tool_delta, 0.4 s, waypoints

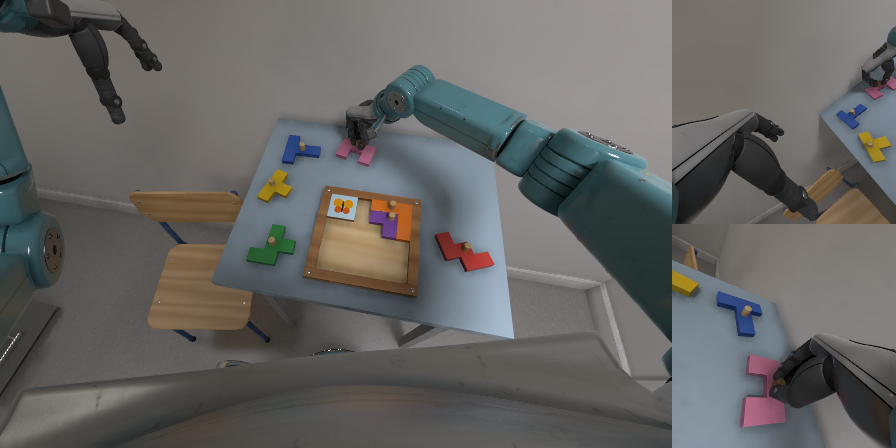R 57 512 518, 0 100 0, -57 0 82, 6, tips 15 36 125, 21 58 126, 4 57 125. L -290 256 370, 0 100 0, -8 0 -100, 96, tips 15 12 123, 21 -106 124, 4 -106 125. Camera 540, 0 87 49, 100 0 0

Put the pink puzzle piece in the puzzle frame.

R502496466500500502494t500506499i500496498m500498499
